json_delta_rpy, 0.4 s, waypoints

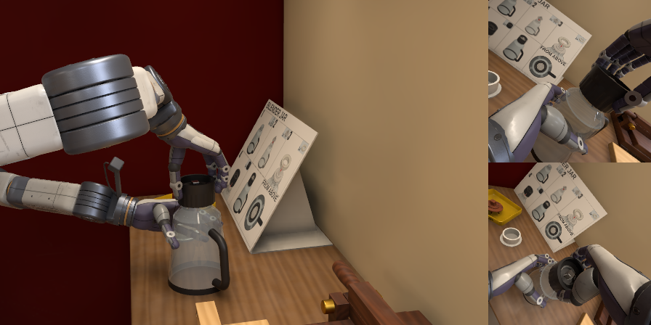R 597 -219 195, -1 0 -100, 100 -5 -1, 62, tips 15 10 125, 22 88 125, 4 87 125, -13 80 122, -28 82 109. L 604 -212 98, 14 -93 -34, -99 -14 -1, 96, tips 15 16 122, 21 -100 126, 4 -97 126, -12 -98 123, -28 -92 108. Base. Camera 12 -1028 541, 63 72 -29, 75 -66 -2

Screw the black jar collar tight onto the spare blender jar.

{"right": {"position": {"x": 2.5, "y": -0.5, "z": 0.1}, "rotation": {"roll": -0.1, "pitch": -0.2, "yaw": -51.3}, "grip": 0.49, "thumb": {"thumb_x": 3.6, "thumb_y": 40.6, "thumb_z": -10.2}, "index": {"index_x": -1.4, "index_y": -26.3, "index_z": -3.1}, "middle": {"middle_x": 0.5, "middle_y": -14.8, "middle_z": -2.3}, "ring": {"ring_x": 0.0, "ring_y": -0.2, "ring_z": 0.0}}, "left": {"position": {"x": 0.6, "y": 0.1, "z": -1.2}, "rotation": {"roll": -0.1, "pitch": 0.3, "yaw": 0.1}, "grip": 0.88, "thumb": {"thumb_x": -0.5, "thumb_y": -39.6, "thumb_z": 5.0}, "index": {"index_x": -0.3, "index_y": 16.1, "index_z": 2.4}, "middle": {"middle_x": -0.7, "middle_y": 10.3, "middle_z": -0.1}, "ring": {"ring_x": 1.1, "ring_y": 6.2, "ring_z": 0.4}, "little": {"little_x": -0.3, "little_y": 1.9, "little_z": 0.9}}, "base": {"forward": 0.0, "left": 0.1, "turn_left": 0.0}}
